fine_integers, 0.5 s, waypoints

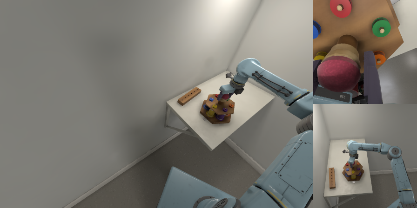R 642 48 144, 0 1 -100, 65 -76 0, 58. Base. Camera 10 218 656, 59 28 -76, 43 -90 0
64199,4816,14425,-29443,-10779,-101,5759,0,0,0

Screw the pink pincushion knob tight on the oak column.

65075,7597,14356,-19619,-24574,-67,5758,1,0,2
